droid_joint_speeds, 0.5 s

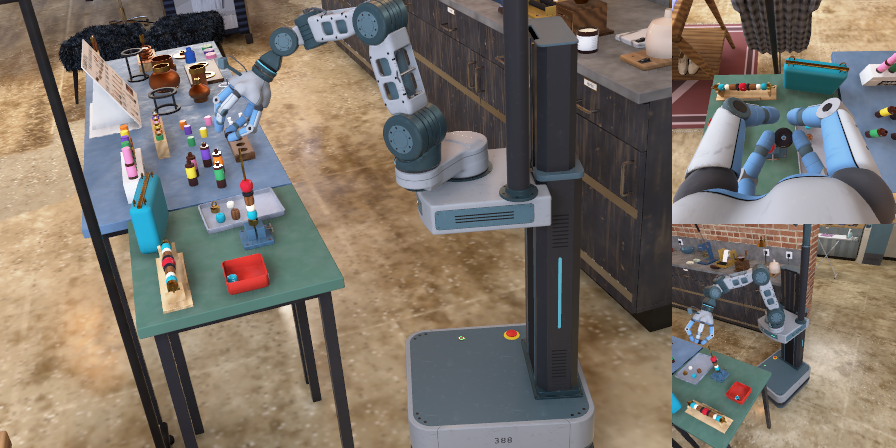R joints -49 87 8 103 -43 32 115, 638 15 306, 67 21 -71, -27 -82 -50, 31, tips 0 -21 154, 18 0 153, 0 29 158, -30 0 157. Torso joints 564. Base. Camera 173 1872 1013, 10 -87 -47, -99 -5 -12

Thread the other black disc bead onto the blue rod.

[-0.18, 0.08, -0.13, 0.25, 0.15, -0.12, -0.05, 0.90, 0.000, 0.000, 0.000, 0.000, 0.000, 0.000, 0.000, 0.000, 0.000, 0.000, 0.000, 0.000, 0.000, 0.000, 0.000, 0.000]
